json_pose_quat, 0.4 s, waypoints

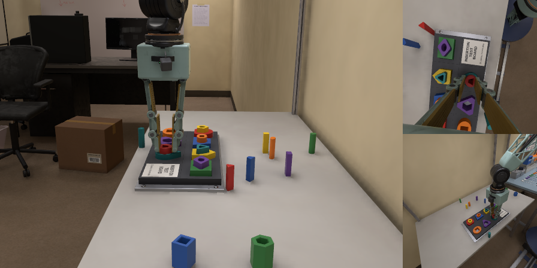R 684 276 65, 0 0 -100, -84 54 0, 29. Base. Camera 246 -591 378, 51 81 -29, 85 -53 1
{"arm": {"position": [0.684, 0.276, 0.065], "rotation": [0.000, -0.478, 0.879, 0.000], "gripper": 0.029}, "base": [0.000, 0.000, 0.000]}

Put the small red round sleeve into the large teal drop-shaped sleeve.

{"arm": {"position": [0.684, 0.276, 0.066], "gripper": 0.045}, "base": [0.000, 0.000, -0.001]}
